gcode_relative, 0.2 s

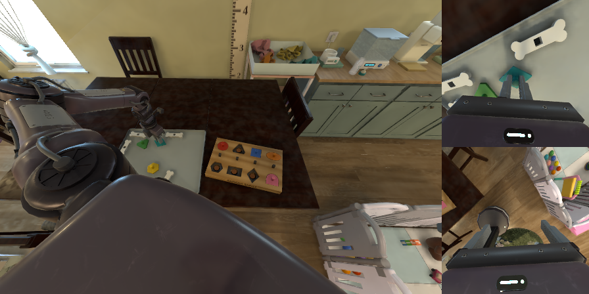R 430 -407 301, 0 0 -100, 0 -100 0, 110. L 326 604 28, 0 0 -100, 6 -100 0, 15. Base. Head 35 55. Camera 114 42 674, 47 33 -82, 57 -82 0

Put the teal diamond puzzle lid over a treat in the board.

T2 G91 G1 X0.1 Y0.3 Z1.7 A0.0 B0.0 C0.0 S11.5
